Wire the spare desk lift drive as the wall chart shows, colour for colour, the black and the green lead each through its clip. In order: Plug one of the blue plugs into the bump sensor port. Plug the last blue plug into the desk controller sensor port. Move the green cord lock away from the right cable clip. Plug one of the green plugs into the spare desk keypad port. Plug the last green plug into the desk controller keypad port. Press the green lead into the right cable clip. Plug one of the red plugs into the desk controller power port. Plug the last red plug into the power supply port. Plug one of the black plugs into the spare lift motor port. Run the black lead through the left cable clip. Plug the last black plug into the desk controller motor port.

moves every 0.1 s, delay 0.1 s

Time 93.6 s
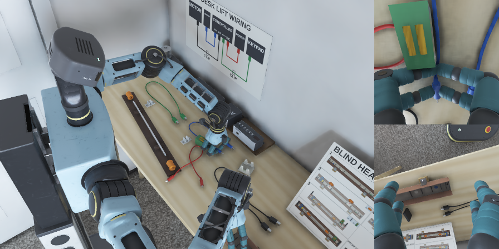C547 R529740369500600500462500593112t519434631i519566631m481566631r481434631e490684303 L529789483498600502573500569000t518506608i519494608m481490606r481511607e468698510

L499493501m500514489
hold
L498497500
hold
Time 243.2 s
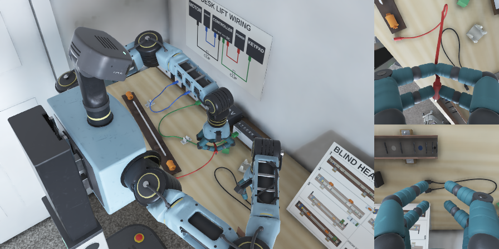C547 R552740396500600500440500580023t519480631i519520631m481520631r481480631e532687322 L524737443500600504599500511000t519505608i519493608m481490606r481511607e470674495

hold
hold
hold
hold
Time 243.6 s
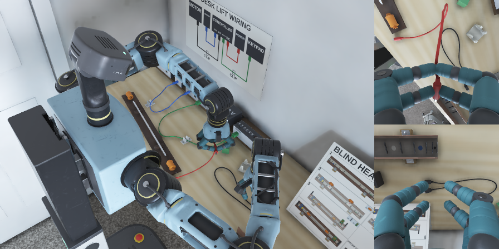C547 R552740396500600500440500580023t519480631i519520631m481520631r481480631e532687322 L524737443500600504599500511000t519505608i519493608m481490606r481511607e470674495

hold
hold
hold
hold
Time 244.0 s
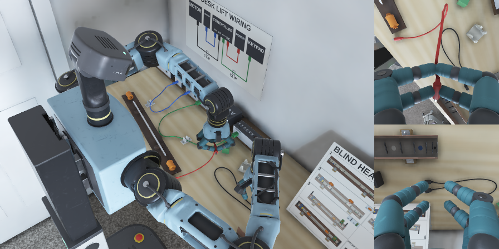C547 R552740396500600500440500580023t519480631i519520631m481520631r481480631e532687322 L524737443500600504599500511000t519505608i519493608m481490606r481511607e470674495

hold
hold
hold
hold
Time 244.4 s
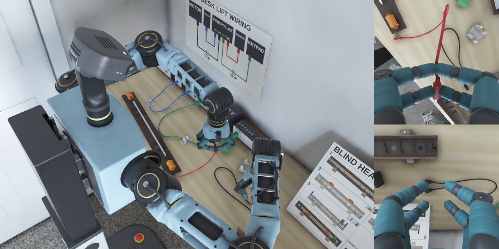C547 R552740396500600500440500580023t519480631i519520631m481520631r481480631e532687322 L524737443500600504599500511000t519505608i519493608m481490606r481511607e470674495

hold
hold
hold
hold
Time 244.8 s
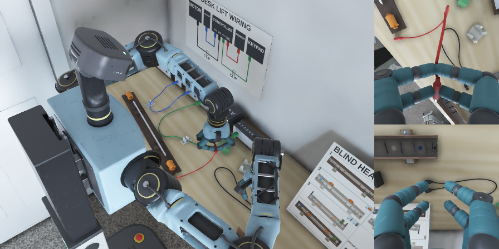C547 R552740396500600500440500580023t519480631i519520631m481520631r481480631e532687322 L524737443500600504599500511000t519505608i519493608m481490606r481511607e470674495

hold
hold
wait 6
L503497507500493500500
L509494515500485500500
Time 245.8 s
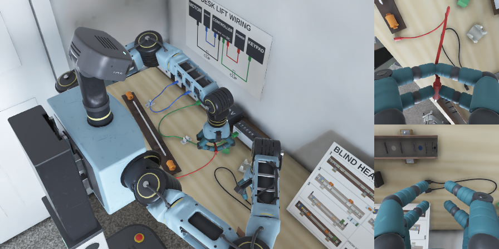C547 R552740396500600500440500580023t519480631i519520631m481520631r481480631e532687322 L524737443500600504599500511000t519505608i519493608m481490606r481511607e470674495

L517490526500474500500
L523488533500467500500
L526486538500462500500
L528485539500460499500
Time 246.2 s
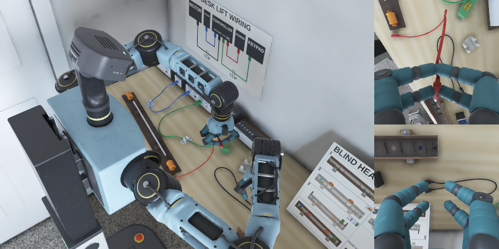C547 R552740396500600500440500580023t519480631i519520631m481520631r481480631e532687322 L528735449498600503595500532000t519505608i519493608m481490606r481511607e470673496

L529485540500458499500
L529485539500458499500
L530485539501458499500
L530485537501460499500
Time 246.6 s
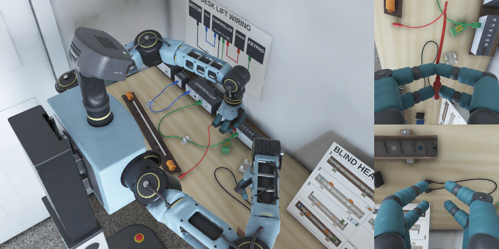C547 R552740396500600500440500580023t519480631i519520631m481520631r481480631e532687322 L538731461497600502572501570000t519505608i519493608m481490606r481511607e470673495

L526486532501464499500
L521489526501471499500
L513493517501481499500
hold
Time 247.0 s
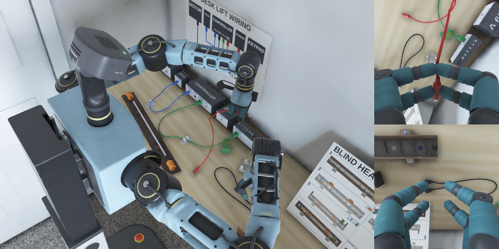C547 R552740396500600500440500580023t519480631i519520631m481520631r481480631e532687322 L547727472496600501538500592000t519505608i519493608m481490606r481511607e474674489

hold
hold
hold
L498499500500500500500
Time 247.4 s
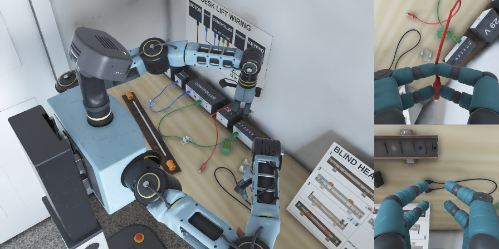C547 R552740396500600500440500580023t519480631i519520631m481520631r481480631e532687322 L549726474497600501530500595000t519505608i519493608m481490606r481511607e475675486

hold
hold
hold
hold
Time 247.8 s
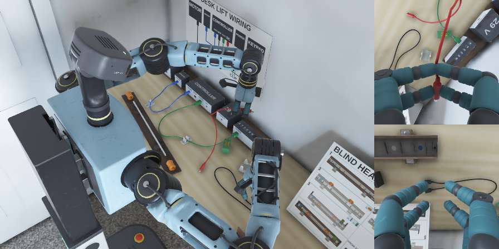C547 R552740396500600500440500580023t519480631i519520631m481520631r481480631e532687322 L549726474496600501530500595000t519504608i519493608m481490606r481511607e475675486

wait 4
L489501509500495500500
L479504518500489500500
L466507531500480501500
L456510541500474502500
L450511548500470503500
